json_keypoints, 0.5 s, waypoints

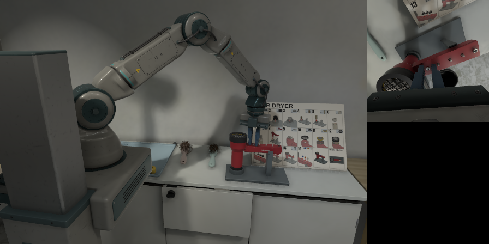R 443 -471 153, 0 0 -100, -30 -96 0, 15. Base. Camera -568 -400 557, 93 20 -31, 21 -98 -2
{"arm": {"points": [443.2, -470.8, 273.0, 448.4, -454.1, 153.0, 438.1, -487.3, 152.9]}, "base": [0.0, 0.0, 0.000]}

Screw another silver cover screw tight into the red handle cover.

{"arm": {"points": [442.6, -471.4, 272.8, 430.4, -459.6, 152.8, 456.5, -482.4, 152.8]}, "base": [0.0, -0.1, 0.000]}
